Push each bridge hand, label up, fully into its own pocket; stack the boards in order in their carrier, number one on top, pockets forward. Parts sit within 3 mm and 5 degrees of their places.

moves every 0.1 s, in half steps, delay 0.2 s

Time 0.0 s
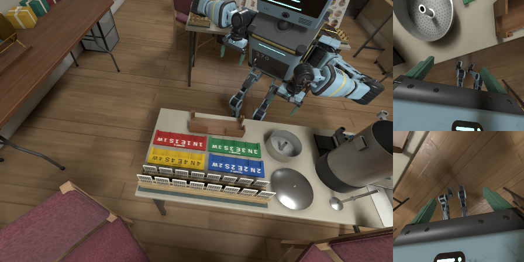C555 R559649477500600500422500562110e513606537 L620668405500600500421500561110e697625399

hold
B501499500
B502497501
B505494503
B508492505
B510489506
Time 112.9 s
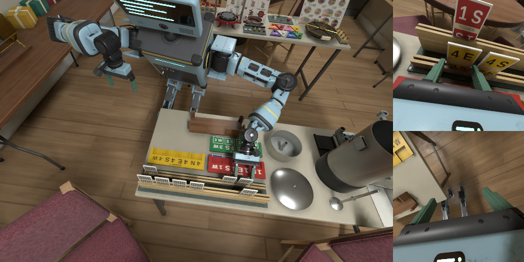C555 R424649410500600500405500531110e360606450 L567698316490551414401500511062e617640419

hold
hold
hold
L500498500
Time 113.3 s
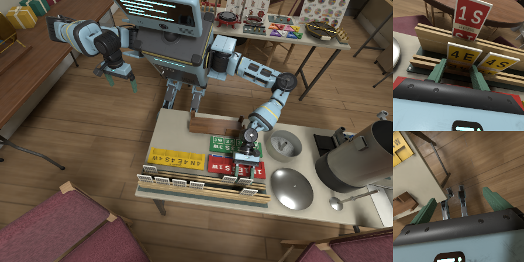C555 R424649410500600500405500531110e360606450 L567698316490551414401500511056e617640419

L500492500
L500482500
L500466500
L500456504503500499500
L499458523510500499500
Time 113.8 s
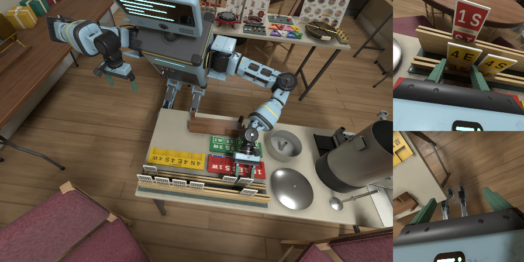C555 R424649410500600500405500531110e360606450 L567695316490551414401500511056e617639420

L495468544521498497500
L480482556538498496500
L461496560551500495500
L438506560558502495500
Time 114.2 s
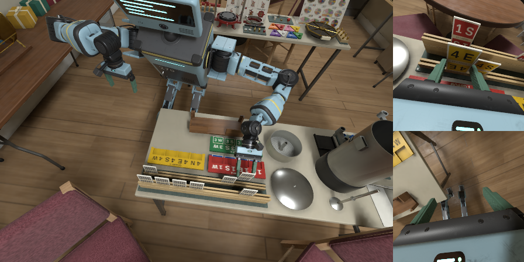C555 R424649410500600500405500531110e360606450 L566687323492560421401500510056e619638424

Re500500500 L419510562561502494500e458470425
L403510561558500492500
L392510556553500492500
L384514554549500494500e415468407
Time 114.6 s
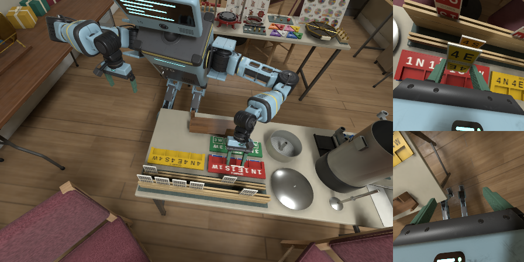C555 R424649410500600500405500531110e360606450 L552687336494588453401500511056e611632410

L382514550545500496500e409474412
L380514546541500496500e400484419
L378516545539500495500e393492426
L387520541537500495500e393498438
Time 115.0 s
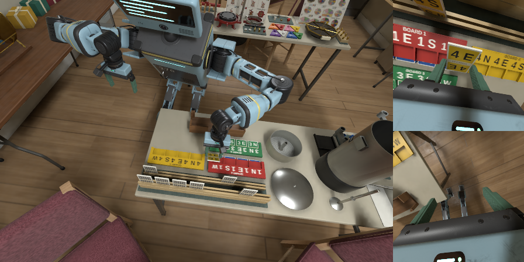C555 R424649410500600500405500531110e360606450 L526690348499599487401500511056e591627391

L400520537531500496500e406508453
L427520531524500499500e425510468
L454518523520500499500e454516482
L478512512512500500500e475510491
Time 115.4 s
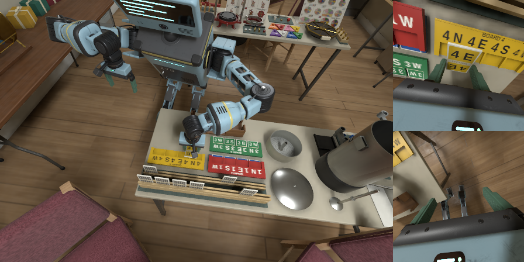C555 R424650410500600500405500531110e360607450 L503695357503599513401501512056e570628380

hold
hold
hold
hold
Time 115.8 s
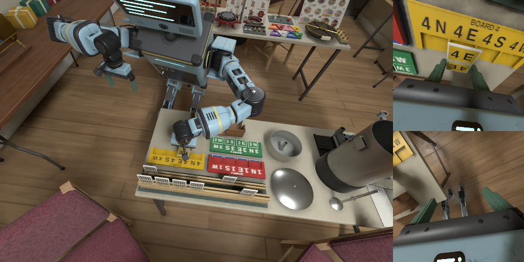C555 R424649410500600500405500531110e360606450 L498697359503598521401500512056e567629379

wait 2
L503508535518500498500
L508516569537500495500
L509524570544500495500
L507526552547500494500
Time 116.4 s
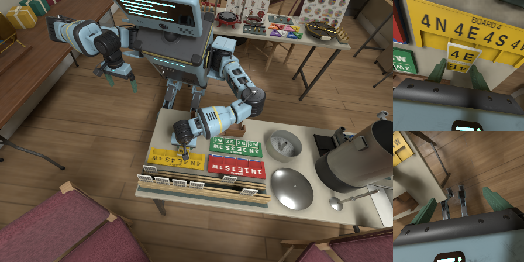C555 R424649410500600500405500531110e360606450 L499698365504595530401501512056e567632378

L502518518541500496500
L497510486531500496500
L495506463518500498500
L494504453508500498500e457504493
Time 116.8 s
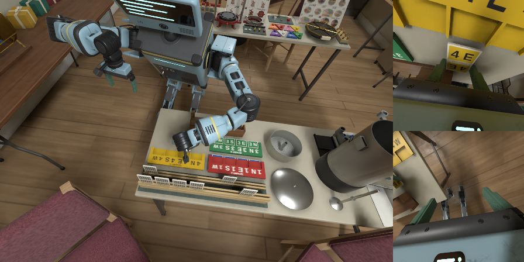C555 R424649410500600500405500531110e360606450 L500702372507581558401500512056e561640377

L495504456
L496502462
L497502475
L499500487
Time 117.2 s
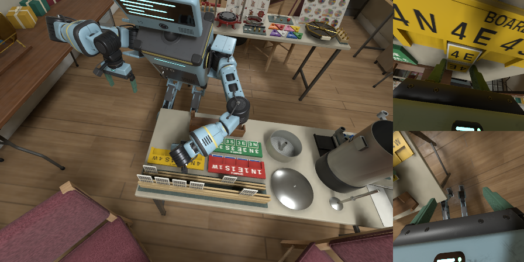C555 R424649410500600500405500531110e360606450 L499703363508577563401501511056e552641375

hold
L500500500500500500510
L500500500500500500506
L501500503497500501500
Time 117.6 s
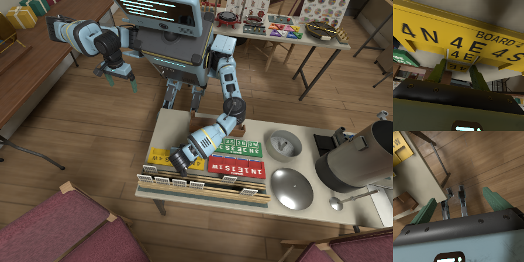C555 R424649410500600500405500531110e360606450 L499703361508577563401501512057e551641375

L502498518482500502500
L504494534466500504472
L506496547459500504500
L506504557459500504500e567466517
